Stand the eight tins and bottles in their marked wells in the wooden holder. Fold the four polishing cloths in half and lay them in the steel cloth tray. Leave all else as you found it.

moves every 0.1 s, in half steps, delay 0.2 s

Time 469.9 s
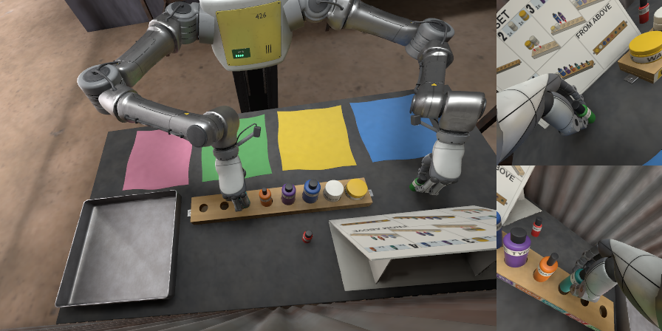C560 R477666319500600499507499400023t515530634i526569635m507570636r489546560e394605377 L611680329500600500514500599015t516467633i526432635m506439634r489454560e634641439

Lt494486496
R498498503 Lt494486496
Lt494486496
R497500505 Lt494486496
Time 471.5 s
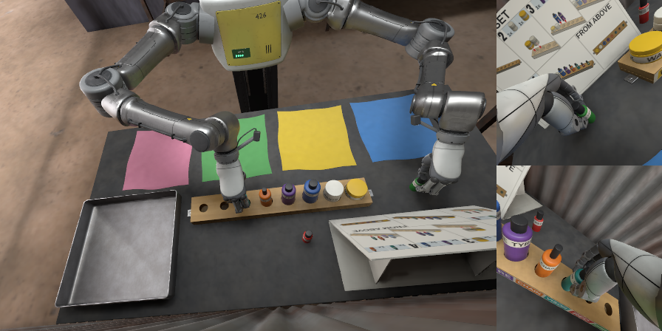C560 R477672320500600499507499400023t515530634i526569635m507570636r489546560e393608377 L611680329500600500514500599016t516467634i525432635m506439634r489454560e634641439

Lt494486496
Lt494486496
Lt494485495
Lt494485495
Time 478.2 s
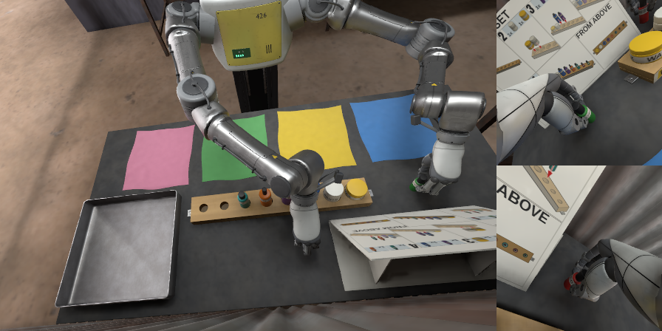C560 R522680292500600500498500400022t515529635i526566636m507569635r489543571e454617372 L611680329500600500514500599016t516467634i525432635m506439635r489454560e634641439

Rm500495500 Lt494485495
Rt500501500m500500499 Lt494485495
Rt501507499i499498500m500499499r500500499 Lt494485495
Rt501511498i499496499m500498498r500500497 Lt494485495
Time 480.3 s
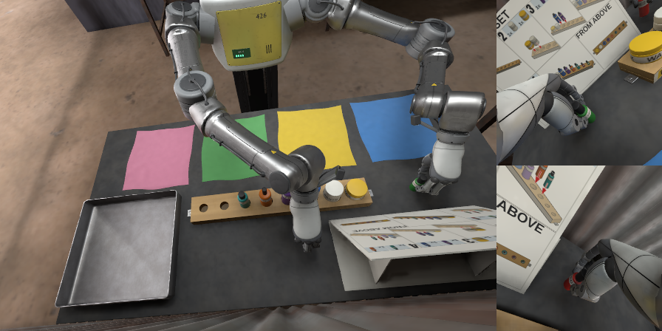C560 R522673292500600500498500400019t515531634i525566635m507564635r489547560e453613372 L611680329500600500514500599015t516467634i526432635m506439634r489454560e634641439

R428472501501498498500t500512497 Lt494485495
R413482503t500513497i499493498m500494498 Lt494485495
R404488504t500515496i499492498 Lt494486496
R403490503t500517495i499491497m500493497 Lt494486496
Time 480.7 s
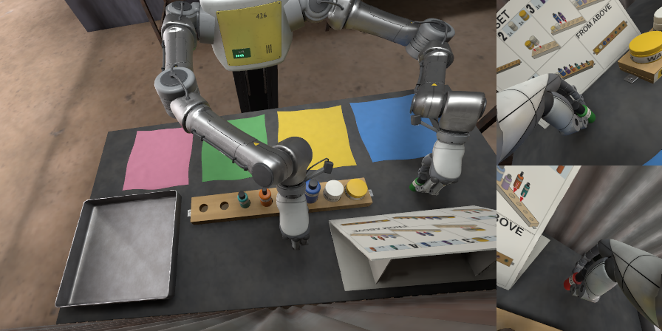C560 R512665292500600500499500400019t515531634i525566635m507564635r489547560e441608370 L611680329500600500514500599015t516467634i526432635m506439634r489454560e634641439

R401490502502498501500t500517495 Lt494486496
R401488502t500516495 Lt494485495
R403488503503498500500t500516495 Lt494485495
R406490505501498498500t500516495e425508513 Lt494485495
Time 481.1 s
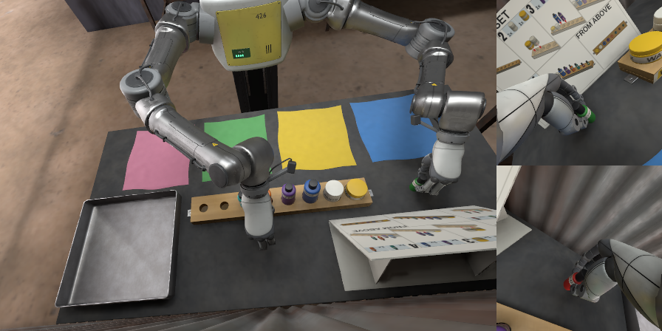C560 R492663292500600500500500400018t515531634i526565635m507564635r489547560e421606370 L611680329500600500514500599015t516467634i526432635m506439634r489454560e634641439

R416492515500498500500t500516496e426510519 Lt494486496
R431494530502496501500t499511497i499494498m499495498e435500520 Lt494486496
R448496547t499513497m499494498e442498520 Lt494486496
R462500561501496498500t500515496i498493498m499494497e442494523 Lt494485496
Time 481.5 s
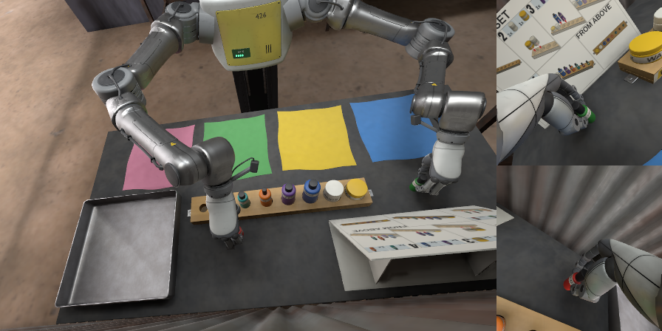C560 R472661293500600500501500400018t515531634i526565635m507564635r489547560e402606374 L610680329500600500514500599015t516467634i526432635m506439634r489454560e634641439

R474504569t500517495i498492497m500493497e451494522 Lt494485495
R479504573502496501500t500517495e455496522 Lt494485495
R482506568502496501500t500516495i499491497 Lt494485495
R486510556t500516495 Lt494486496
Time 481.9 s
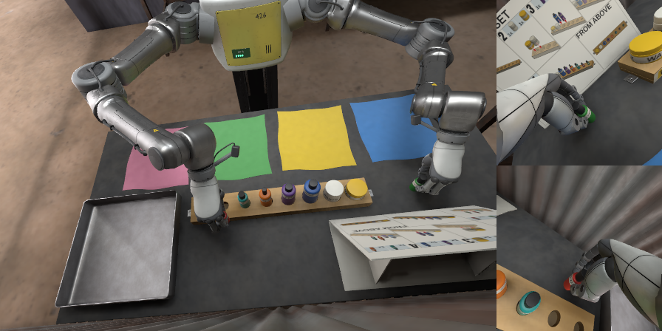C560 R463662305501600499504499400018t515531634i526566635m506564635r489547560e389604380 L611680329500600500514500599015t516467634i526432635m506439634r489454560e634641439

R490516539503498500500t500516495 Lt494486496
R493522524t499516495 Lt494486496
R496524512t499514497i498493498m500494498 Lt494485495
R498522506t499511497i498494498m500496498 Lt494485495
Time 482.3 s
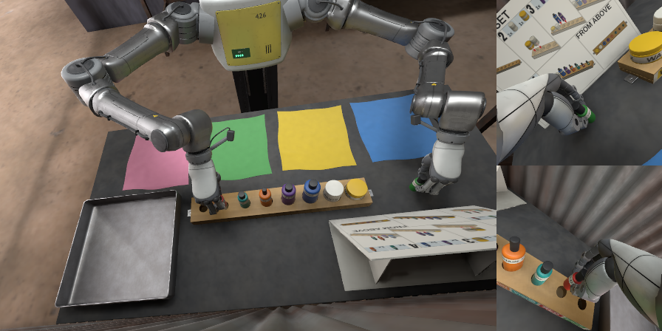C560 R460664317501600499506499400018t515531634i526565635m507564635r489547560e381604384 L611680329500600500514500599015t516467634i526432635m506439634r489454560e634642439

R499516504t499511497 Lt494485495
R499510502t499511497 Lt494486495
R499506502t499511497 Lt494486496m500502499
Rt499511497 Lt494486496
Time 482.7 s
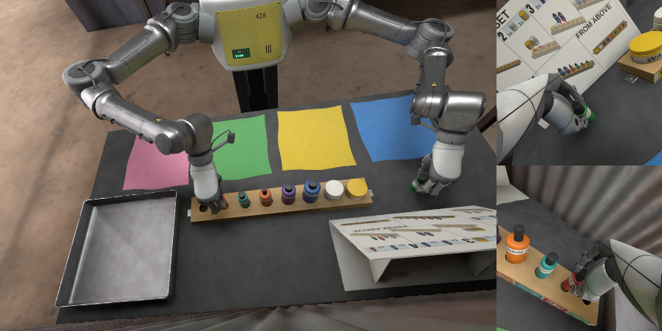C560 R460669318500600500506500400018t515531634i526566635m507564635r489547560e380606384 L611680329500600500514500599015t516467634i526432635m506439635r489454560e634642439

Rt499511497 Lt494485496
Rt499512497 Lt494485495
Rt499512497 Lt494485495
Rt499512497 Lt494485495
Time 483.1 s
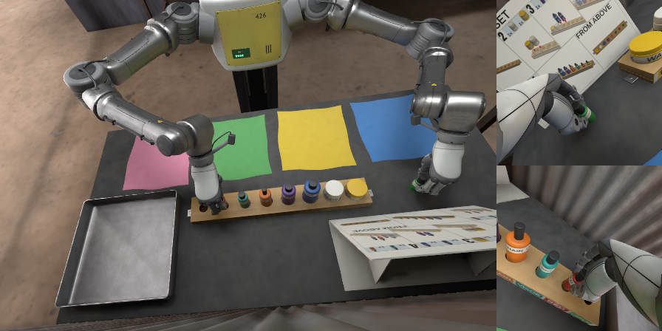C560 R460670318500600500506500400019t515531634i526566635m507564635r489547560e381607384 L611680329500600500514500599015t516467634i526432635m506439634r489454560e634642439

Rt499512497 Lt494485495i498511496
R496500502t499512497 Lt494485495
R496502502t499512497 Lt494485495
R499506502t499512497 Lt494485495
R499506502t499512497 Lt494485496
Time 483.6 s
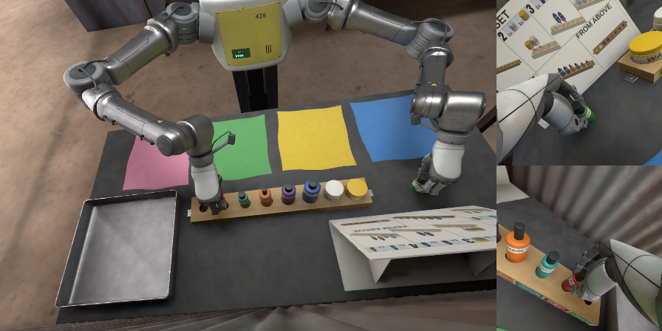C560 R460670318501600500506500400018t515531634i526566635m507564635r489547560e380607384 L611680329500600500514500599015t516467634i526432635m506439634r489454560e634642439

R499508502t499512497 Lt494486496
R498510503t499512497 Lt494485496
R498512503t499512497 Lt494485495
R496512502t499512497 Lt494485495
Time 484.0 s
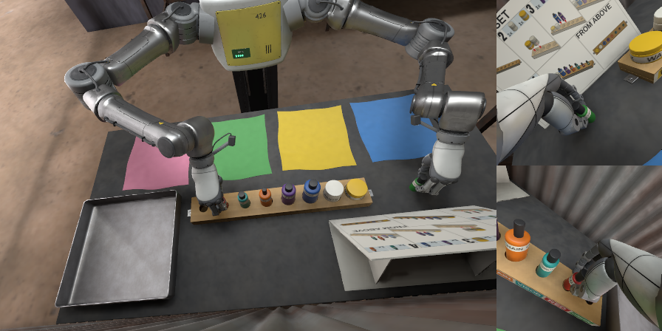C560 R460672318501600501506500400018t515531634i526566635m507564635r489547560e381607383 L611680329500600500514500599015t516467634i526432635m506439634r489454560e634642439

R497512500t499512497 Lt494485495
R499514502t499512497 Lt494485495
R498512503t499512497 Lt494485495
R498508503t499512497 Lt494485495
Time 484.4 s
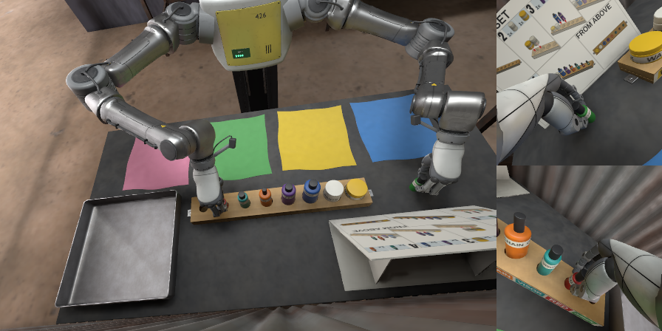C560 R460675318501600500506500400018t515531634i526566635m507564635r489547560e381609383 L611680329500600500514500599015t516467634i526432635m506439634r489454560e634642439

Rt498512497 Lt494485495
Rt498512497 Lt494485495
Rt498512497 Lt494485495
Rt498512497 Lt494485495
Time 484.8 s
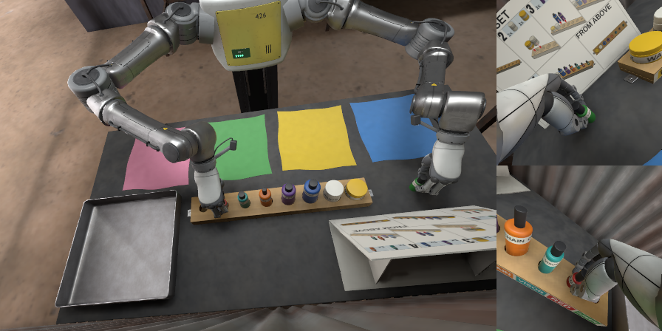C560 R460677318500600500506500400018t515531634i526566635m507564635r489547560e381610383 L611680329500600500514500599015t516467634i526432635m506439634r489454560e634642439

Rt498512497 Lt494485495
Rt499506498i500497499m500498499 Lt494485496
Rt500501500i500499500m500499500 Lt494485496
Rt500499500i500501500m500501500 Lt494485495
Lt494485495
Rt500499500i500501500m500501500 Lt493485495
Ri500501500m500501500 Lt493485495
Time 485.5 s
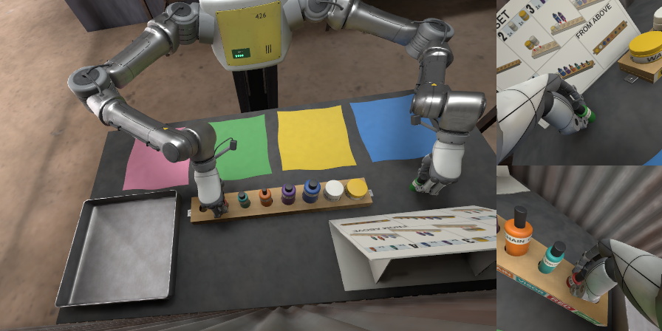C560 R460677318501600500506500400021t515529634i526566635m507565635r489547560e381610383 L611680329500600500514500599015t516467634i526432635m506439634r489454560e634642439

Rt499495500i500505500m500506500 Lt493485495
Rt499493500i500510500m500512500r500498505 Lt493485495
Rt499493500i500510500 Lt493485495
Rt499497500r500499506 Lt493485495
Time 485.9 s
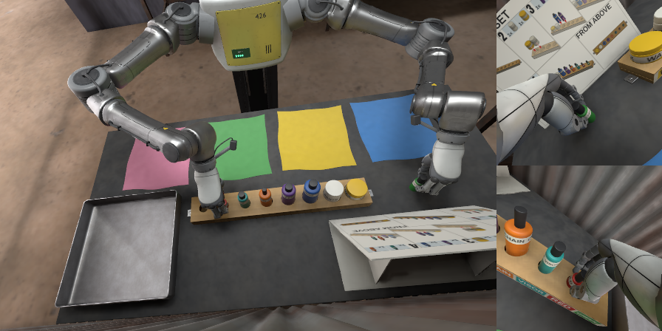C560 R460677318501600500506500400028t515526634i526570635m507569635r489547560e381610383 L611680329500600500514500599015t516467634i526432635m506439634r489454560e634642439

Rr500499506 Lt493485495
Rt500502500r500499505 Lt493485495
Rr500499504 Lt493485495
Rt500501500 Lt493485495
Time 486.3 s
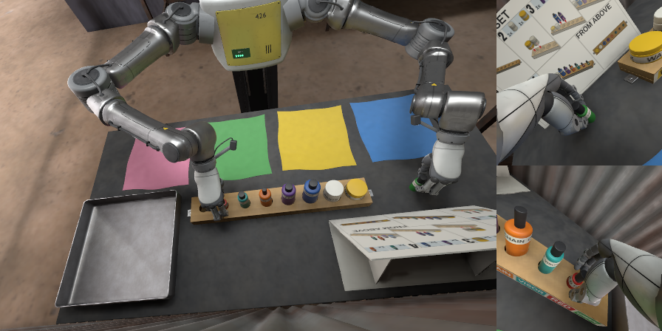C560 R460677318501600500506500400041t514521634i526579635m507578635r489544568e381610383 L611680329500600500514500599015t516467634i526432635m506439634r489454560e634642439

Lt493485495
Lt493485495
Lt493485495
R497496500 L499494502t493485495
R497488500 L499486502t493485495
R498474503 L498476503t493485495
R498460503 L495464504t493485495
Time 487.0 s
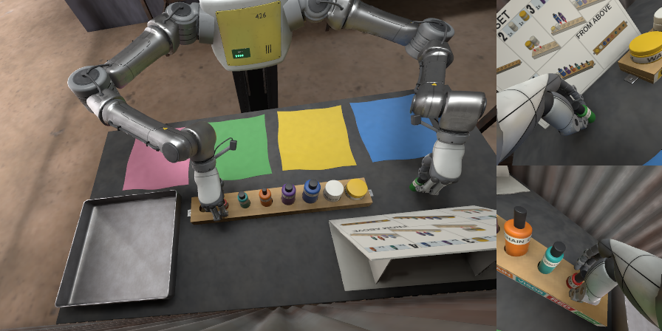C560 R460677318501600500506500400040t514523634i526579635m507578635r489544571e381610383 L611680329500600500514500599015t516467634i526432635m506439634r489454560e634641439

R492450504t500499500i500501500m500502500 L489454509t493485495
R484446506 L477450518t493485496
R467450509500502500500t500498500i500502500m500503500 L463452533t493485496
R445458513500504500500 L445460547t493485495
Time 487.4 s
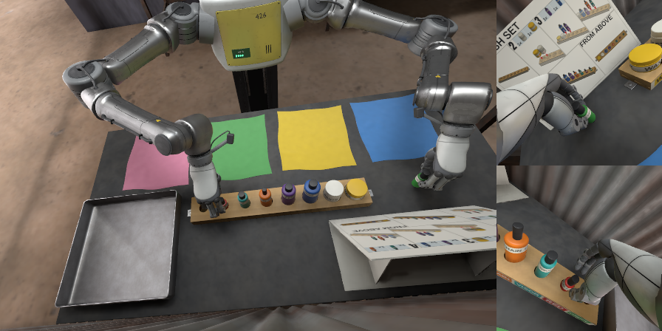C560 R459668318500600500506500400041t514522634i526579635m507579635r489544571e380606384 L609672330500600500514500599015t516467634i526432635m506439634r489454560e635638439

R424468518500506500500t500497500i500503500m500502500 L432468555t493485495
R409478519500508500500 L426472561t493485495
R402482522500508500500t500497500i500503500m500502500 L422474560t493485495
R399484522502508501500 L419476556t493485495
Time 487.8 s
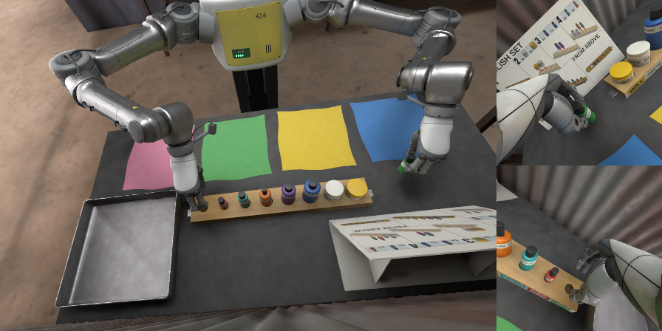C560 R446660321500600500503500400046t514520634i526582635m507582635r489544571e372601391 L597664340501600500514500599015t516467634i526432635m506439634r489454560e637634443

R399484522502510501500t500498500i500502500m500503500 L416482547502502501500t493485495
R402482522500510500500 L411486530t493485495
R400484521500508500500t500498500i500502500m500502500 L405490514502504501500t493485495
R400484521502508501500t500498500 L400496503503506502500t493485495
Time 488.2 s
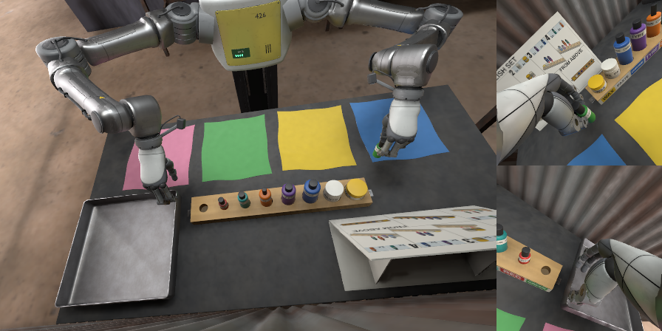C560 R425656326500600500496500400051t513518634i526584635m507584635r489544571e358599404 L580660350501600500515500599015t516467634i526432635m506439634r489454560e637633444

R402482522502508501500t500497500i499503500m499502500 L396498498500506503500t493485495
R402482522500510500500 L396498496500506503500t493485495
R402482522500510500500t500497500i500502500m500502500 L399498495500506503500t493485495
R402484522500508500500m500502500 L399498495500506503500t493485495
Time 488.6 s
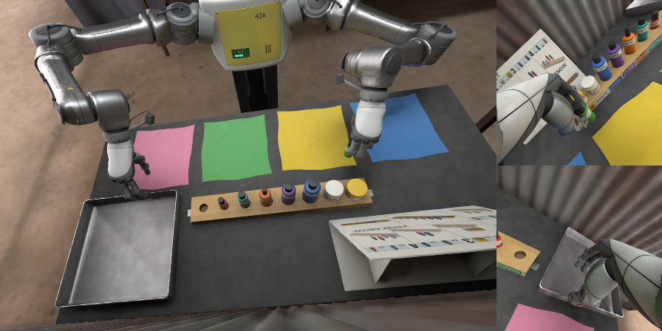C560 R403653330500600500490500401055t513515634i526587635m507587635r489544571e348597419 L558659351499600500518500598015t516467634i526432635m506439634r489454560e631638430

R407484521500508500500i500501500 L399498495500506503500t493485495
R420486520500508500500 L399498495500506503500t493485495
R438488515500506500500 L399500495499506502500t493485495
R460490511 L401500495499506502500t493485495
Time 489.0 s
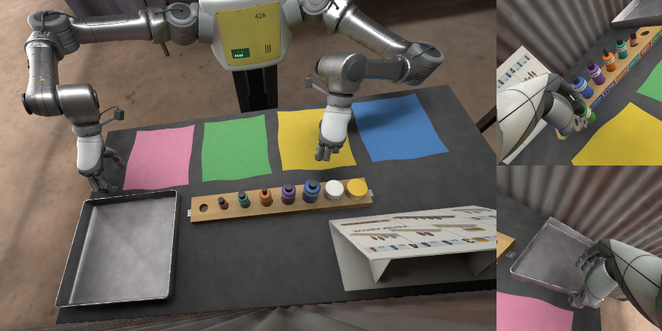C560 R383650334500600500483500401059t512513634i526588635m507589635r489544571e342595433 L536659349498600501522499597015t516467634i526432635m506439634r489454560e618642413

R480492508 L400498496500506503500t493485495e421500438
L400498496500506503500t493485495e421498442
R500498503 L401498495499506502500t493485495
R502498501 L401498495499506502500t493485495
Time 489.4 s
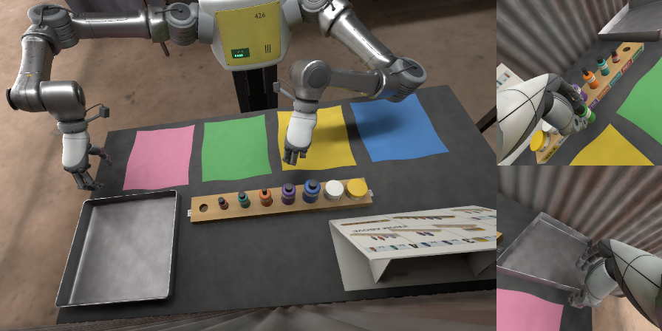C560 R374648336500600500482500402059t512513634i525588635m507589635r489544571e341593440 L513659348497600502527499596015t516467634i526432635m506439634r489454560e602644399

R502496501500502500500 L400498496500506503500t493485496
L400498496499506504500t493485496
L400498496498506503500t493485495
L400496496498506503500t493485495
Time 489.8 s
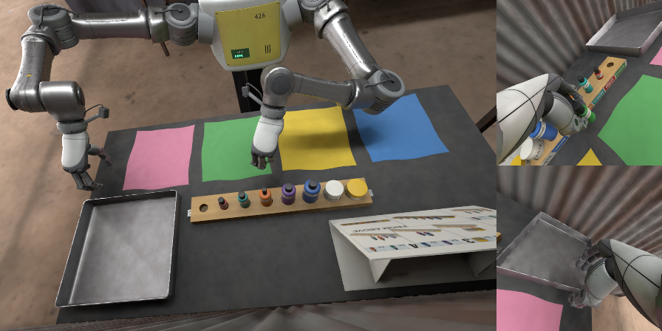C560 R374649336500600500481500402059t512513634i525588635m507589635r489544571e341593440 L491659346497600503531499595015t516467634i526432635m506439634r489454560e584643388

L405498492t493485495
L411500484500504503500t493485495
L423502473t493485495e431484486
L438502459498502503500t493485495
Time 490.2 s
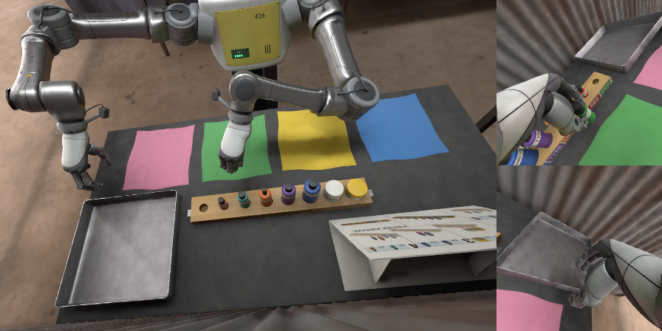C560 R374649336500600500481500402059t512513634i525588635m507589635r489544571e341593439 L469660344496600503534499594015t516467634i526432635m506439634r489454560e565642382

L451502448498502503500t493485495
L458504441t493485495
L461506436t493485495
L464506436t493485495
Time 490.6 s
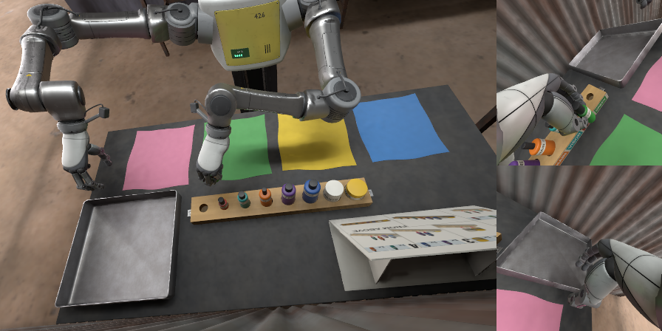C560 R374648336500600500481500402059t512513634i525588635m507589635r489544571e341593439 L455661335495600503536498593015t516467634i526432635m506439634r489454560e551639380

L468508441t493485495
L474510450t493485495
L482516466t493485495
L492520480t493485495
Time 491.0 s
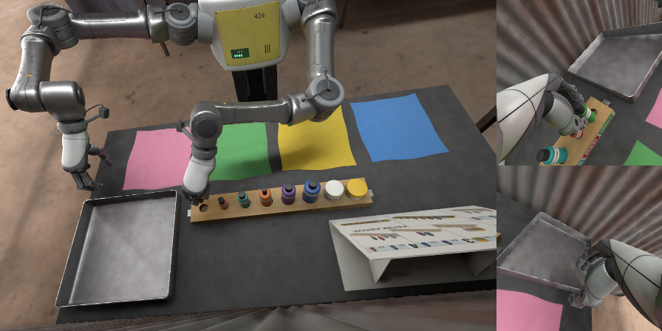C560 R374649336500600500481500402059t512513634i525588635m507589635r489544571e341593439 L447663322495600504536498593015t516467634i526432635m506439634r489454560e539635379

L500524490t493485495
L502522497t493485495
L502516501t493485495
L503512502t493485495
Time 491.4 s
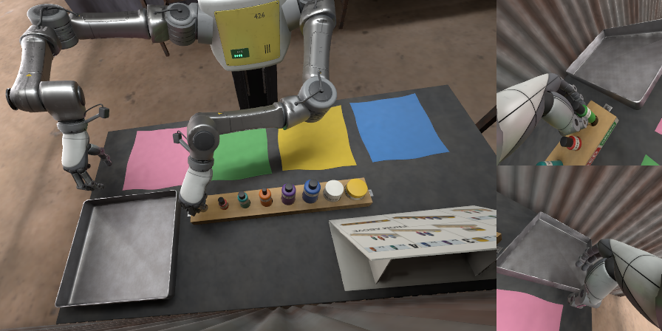C560 R374648336500600500481500402059t512513634i525588635m507589635r489544571e341593439 L444668317495600503536499593015t516467634i526432635m506439634r489454560e534636380

L503506502t493485495
Lt493485495
Lt493485496
Lt493485496
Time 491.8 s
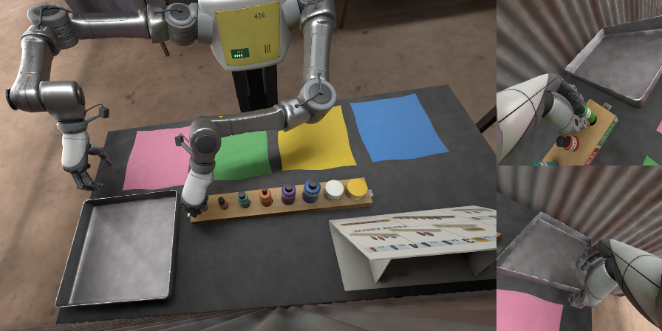C560 R374648336500600500481500402059t512513634i525588635m507589635r489544571e341593439 L444670317494600503536500593015t516467634i526432635m506439634r489454560e535639380

Lt493485495
Lt493485495i497511497
Lt493485495
R505498503 L505498503t493485495
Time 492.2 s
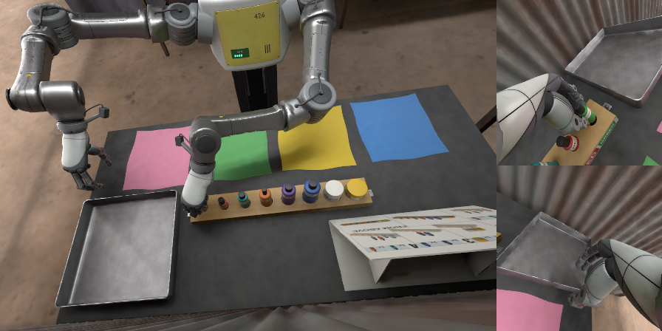C560 R374648336500600500481500402059t512513634i525588635m507589635r489544571e341593439 L444670317494600503536500593015t516467634i526432635m506439634r489454560e535639380

R506498502 Lt493485495
Lt493485495
R503496502 L503496502t493485495
Lt493485495
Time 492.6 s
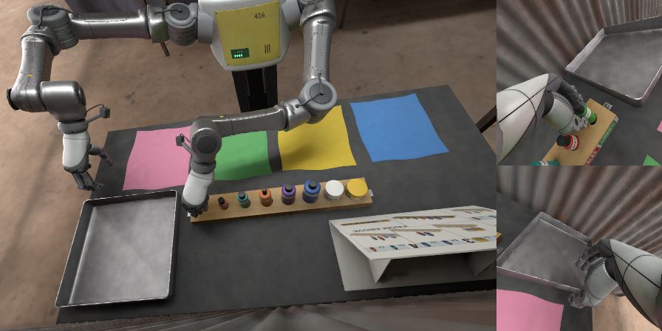C560 R375649336500600500481500402059t512513634i525588635m507589635r489544571e341593439 L445670317494600503536500593015t516467634i525431635m506439634r489454560e535639380

Lt493485495
L502498501t493486495
L502500501t493486495
Lt493486495
L502502501t493485496i499512496
L502506501t493485496
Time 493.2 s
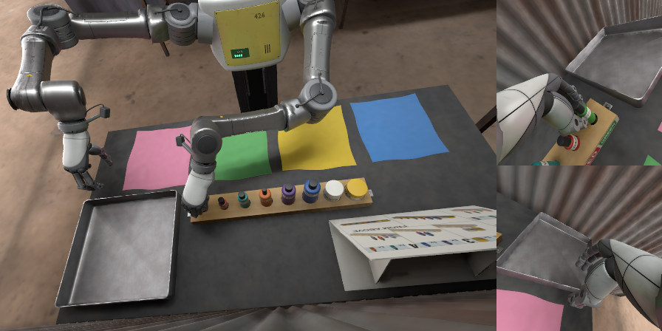C560 R375648336500600500481500402059t512513634i525588635m507589635r489544571e341593439 L445670317494600503536500593016t516467633i525431635m506439634r489454560e535639380

L502508504t493485496
L502508504t493485495
L503510502t493485495
L502512501t493485495
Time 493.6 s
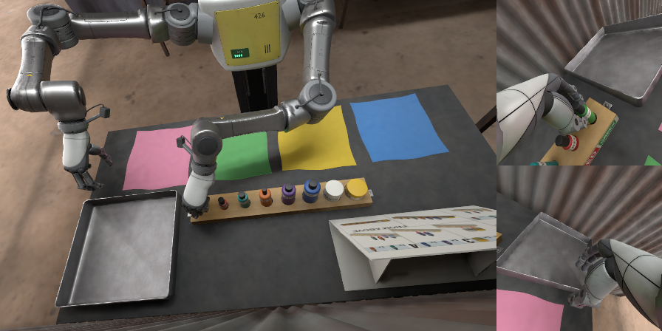C560 R375648336500600500481500402059t512513634i525588635m507589635r489544571e341593439 L445672317494600503536500593015t516467634i526432635m506439634r489454560e535640380

L500512503t493485495
L502512504t493485495
L503512502t493485495e500500500
L503508502t493485495e496500499
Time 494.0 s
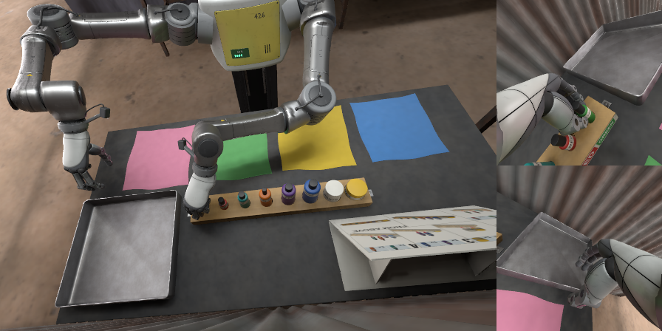C560 R375648336500600500481500402059t512513634i525588635m507589635r489544571e341593439 L445675317494600503536500593015t516467634i526432635m506439634r489454560e535641381

L503504502t493485495e493502500
Lt493485495
Lt493485495
Lt493485495
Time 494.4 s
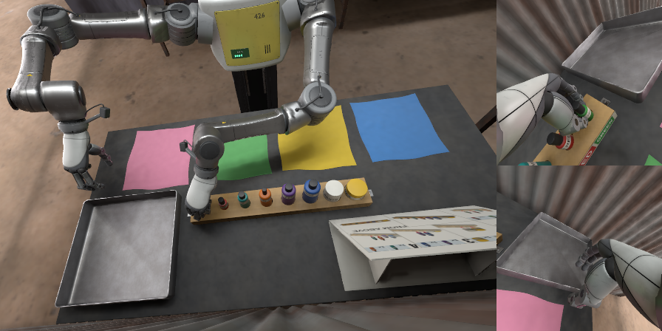C560 R375648336500600500481500402059t512513634i525588635m507589635r489544571e341593439 L445677317495600503536499593015t516467634i526432635m506439634r489454560e536642381

Lt493485495
Lt495488496i498510497
Lt498496499i499504499m500501500
Lt500501500i500499500m500499500
hold
Li500499500m500498500
Lt500501500i500499500
Lt500502500i500498500m500497500
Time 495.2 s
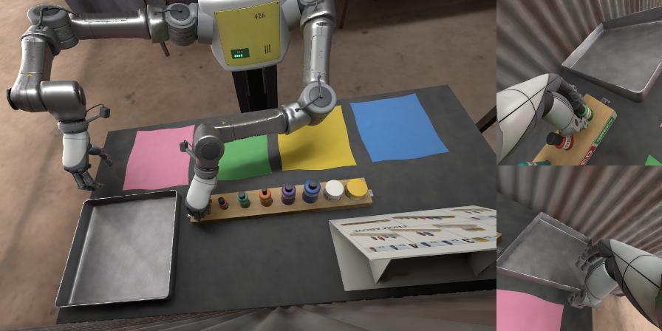C560 R375648336500600500481500402059t512513634i525588635m507589635r489544571e341593439 L445677317495600503536499593018t515469634i526430635m506438634r489454560e536642381

Lt499506500i500494500m500492500r500501503
Lt499509500i500491500m500486501r500502506
Lt499507500i500493500m500488501r500503507
Lt499503500i500497500r500502507
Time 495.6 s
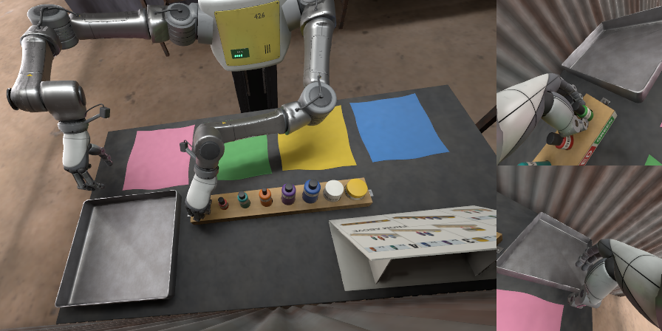C560 R375648336500600500481500402059t512513634i525588635m507589635r489544571e341593439 L445677317494600503536500593024t515471634i526427635m506434634r489454561e536642381

Lm500497500r500501505
hold
Lr500500502
hold
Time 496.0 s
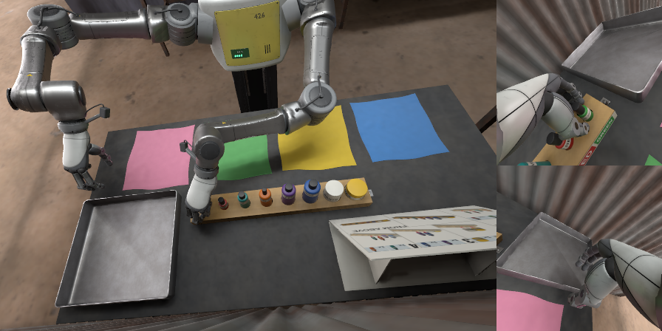C560 R375648336500600500481500402059t512513634i525588635m507589635r489544571e341593439 L445677317495600503536500593040t514477634i526421635m506422635r489457569e536642381

hold
L500492503
L500482503
L503468502
L503456502
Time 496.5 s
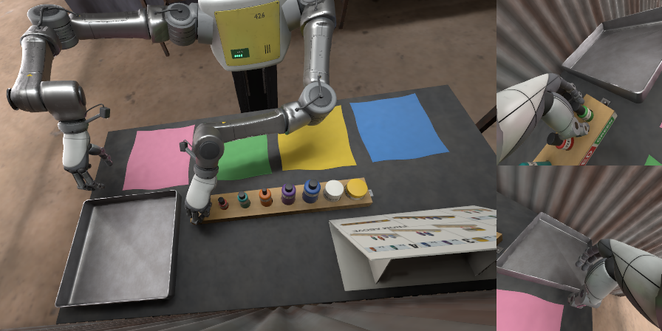C560 R375648336500600500481500402059t512513634i525588635m507589635r489544571e341593439 L445677317494600503536500593040t514477634i526421635m507421635r489457571e536642381

L502446504
Rt500499500i500502500m500501500 L503438507
R508498503t500498500m500502500 L507436515
R515498503500498500500 L514436522t500502500i499498500m500498500
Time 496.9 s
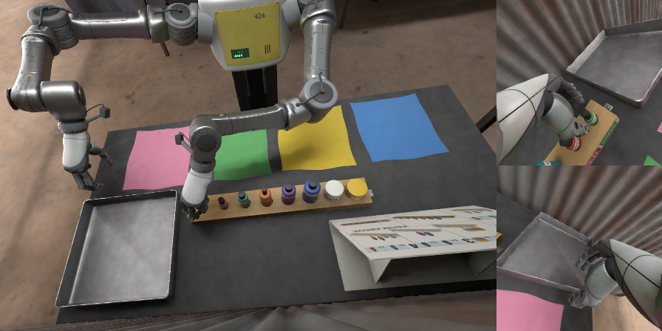C560 R375648336500600500481500402060t512513634i525588635m507589635r489544571e341593439 L445667317494600502536500593040t514477634i526421635m507421635r489457571e535637380

R528496505t500497500i500502500m500503500 L522440535t500503500m500497500e522472493
R543496505500496500500t500499500m500501500e507494483 L531446546501498498500t500502500m500498500
R560496505500496500500t499496500i500504500m500503500e509496472 L547458548501494498500t499504500i500496500m500496500
R574496505498494499500t500498500i500502500m500501500 L562468543500492500500t500502500i500498500m500498500
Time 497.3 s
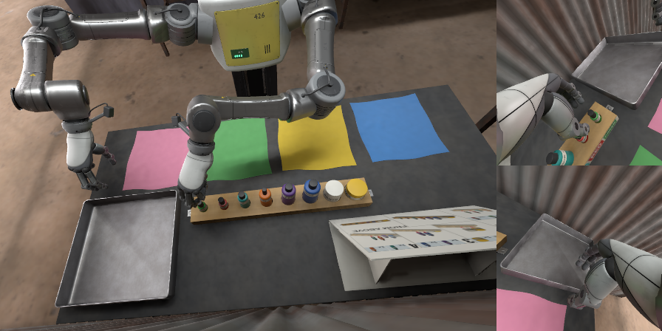C560 R379649336501600500482500402065t512511634i525591635m507591635r489544571e341593438 L448654323494600502536500593044t514479634i525419635m507419635r489457571e539631379

R583500507500494497500t499496500i500504500m500504500 L577482537502488501500t499505500i500496500m500496500
R590498507501494498500t500499500i500501500m500502500 L586492531503486500500t500501500i500499500m500499500
R593498506501494498500t499496500i500504500m500505500 L594496526503484500500t499504500i500496500m500496500
R592498508500492497500t500498500i500502500m500502500 L598500524503482500500t500501500i500499500m500499500
